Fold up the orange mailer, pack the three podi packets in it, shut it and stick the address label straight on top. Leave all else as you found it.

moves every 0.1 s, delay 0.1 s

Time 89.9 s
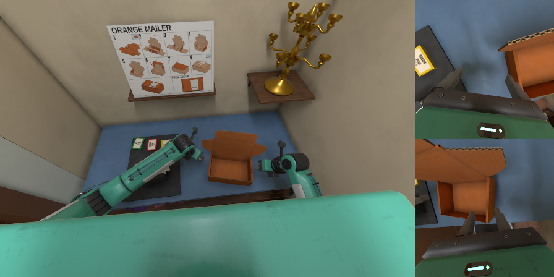C556 R564679325463589525593536509045e598646221 L481687351513595527583504445110e403637276 E495556

R506476497497482522500 L451497525496525504500
R504479502508480516500e512497514 L451498525496526504500
R501483506520479509500e506498507 L450497526497526503500
R500485508526479505500e504498504 L450497524497525503500
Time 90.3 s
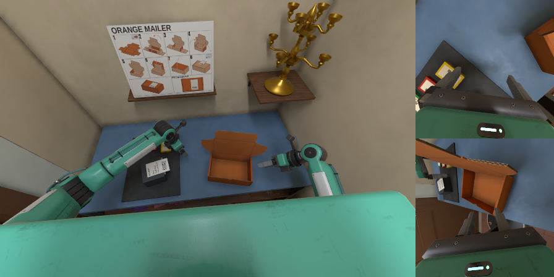C556 R566669325433574511573561532045e607643228 L461687362516597516557504418110e390626283 E495556

R500485508527479505500e505498505 L450497524497525504500
R500486509528479505500e504499508 L451498525496526505500
R501486510528480505500e503500510 L456498523496524504500
R501486510527480505500e502500512 L472497515498515502500
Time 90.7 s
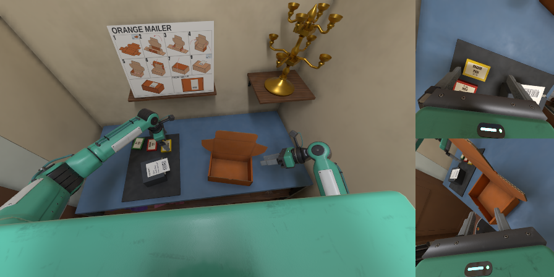C556 R566663329424563515552546572045e609643229 L440686373515599505524501403110e386616290 E495556

R501486509527479505500e502500515 L489498505500506501500
R500485508528479505500e502501518 L499499498
R500486507526481504500e501501518
R500492505516488503500
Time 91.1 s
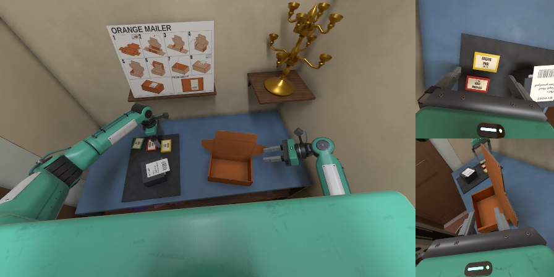C556 R567657334415551513524515596045e610643234 L433685376514599501510500401110e386613293 E495556

R500497502506495501500
hold
hold
hold
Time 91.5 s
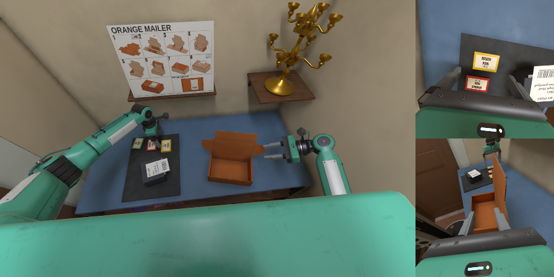C556 R567656335413547511513501599045e610643237 L433686376514599501511500401110e386613293 E495556

hold
L503518500
R499499499 L506536500
L509546499
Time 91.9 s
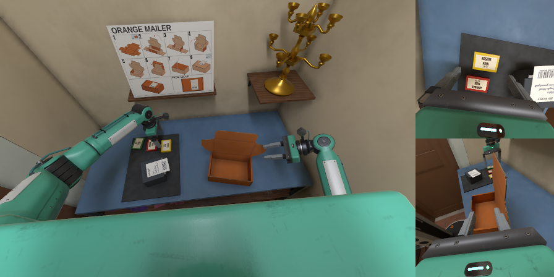C556 R567655335413548511513501599045e610643238 L433688377514599502511500401110e387614293 E495556

R500499499 L508543499
L506534499
L503522499
L500511499
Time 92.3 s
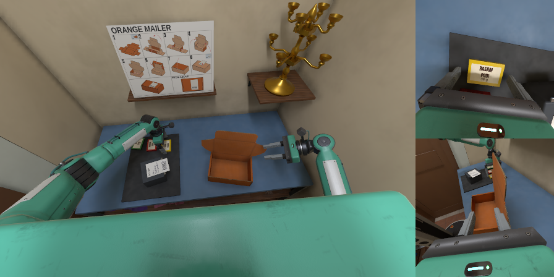C556 R567655335413548511513501599045e610643237 L436706376514599501510500401110e396620294 E495556

hold
hold
L500500499500500500463
hold
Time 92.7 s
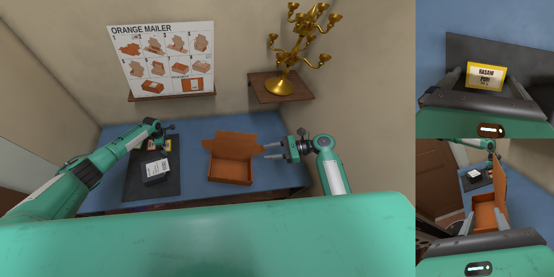C556 R567655335413548511513501599045e610643237 L437708376514599501511500401110e398621294 E495556

hold
hold
hold
hold
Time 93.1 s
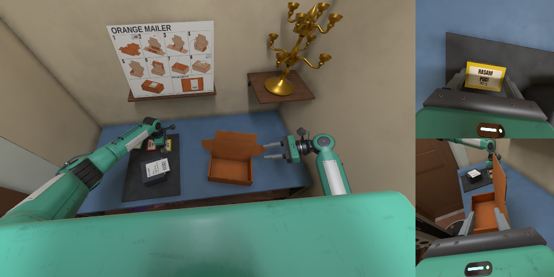C556 R567655335413547511513501599045e610643237 L437708376514599501511500401082e398621294 E495556

L496478499
L493456498500499500500e475485498
L494443497501493500500
L500445493500486500500
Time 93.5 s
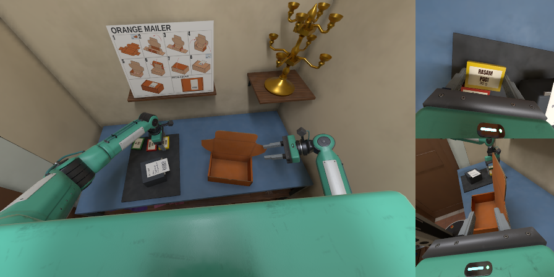C556 R567655335413547511513501599045e610643237 L435697376513599502512500401082e393618293 E495556

L518460485500482499500
L537477477500481499500
L548492471499481500500
L550497471500482500500
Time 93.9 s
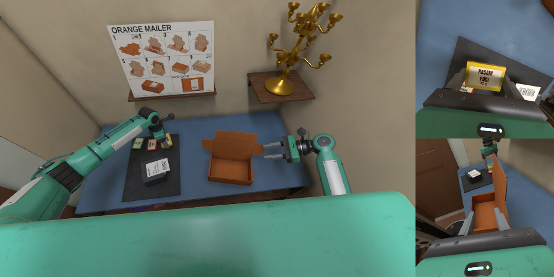C556 R567655335413548511513501599045e610643237 L445684369513599506537501407082e386616290 E495556

L551500470500482500500
L550500471500482499500
L550500471500481499500
L549501471500482500500
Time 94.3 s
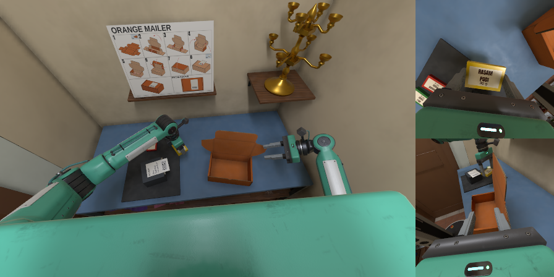C556 R567655335413547511513501599045e610643237 L466684358511599508560500420082e393624287 E495556

L549500471500482500500
L549500471500482500500
L550500470500481499500e535517496
L551501471500481499500
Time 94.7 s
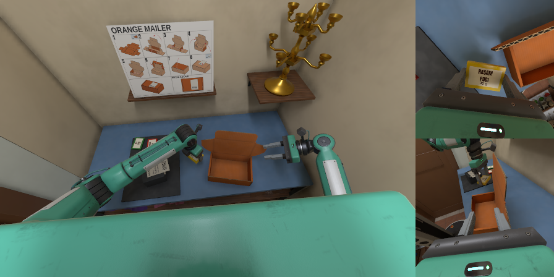C556 R567655335413547511513501599045e610643238 L486684346508599511579500438082e405632285 E495556

L551501475500482500500
L552502478500482500500
L553503485500482500500
L555505490500482499500
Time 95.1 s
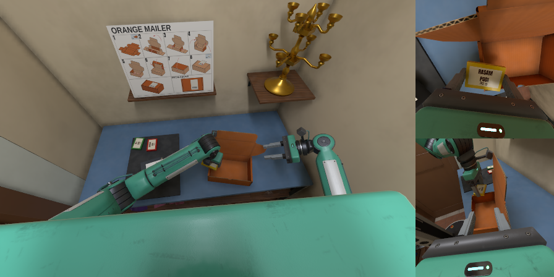C556 R567655335413547511513501599045e610643238 L508685336505599513592500462082e423639283 E495556

L555504494501482499500
L553504494501483500500
L533502496500489500500
L511499498
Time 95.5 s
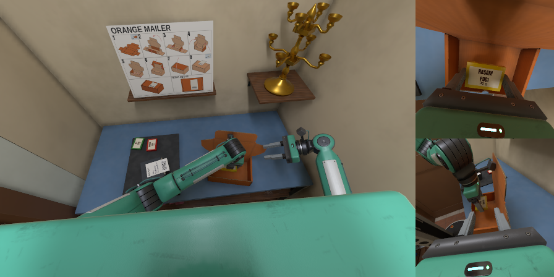C556 R566656335413547511513501599045e609643238 L530687334501599513599501486082e446641281 E495556

hold
L497499499
hold
hold
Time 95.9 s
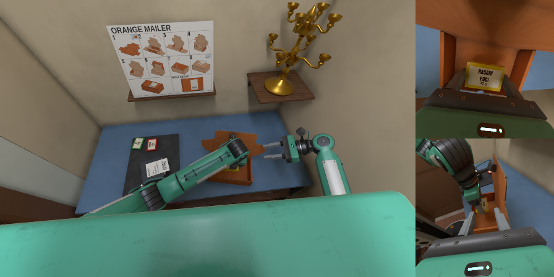C556 R566655335413548511513501599045e610643238 L531687334502599513599500487082e450641281 E495556

L500512501
L500525503e502499501
L499531503
L500530504
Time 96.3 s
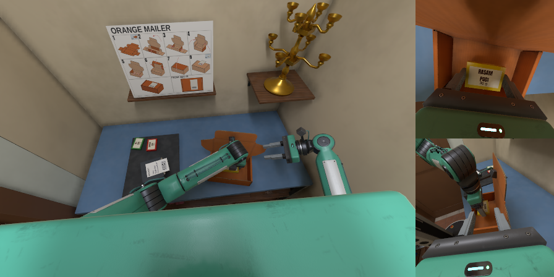C556 R566656335413547511513501599045e609643238 L531694335501599513599501487082e450641281 E495556

L500530503
L501529503
L500523502
L499516501501500500520
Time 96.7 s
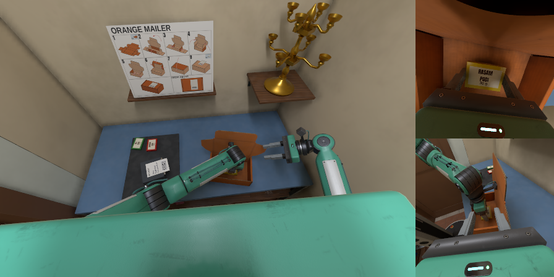C556 R566656335413547511513501599045e609643238 L532707337501599513599501487082e453641280 E495556

L499508500
hold
hold
hold
hold
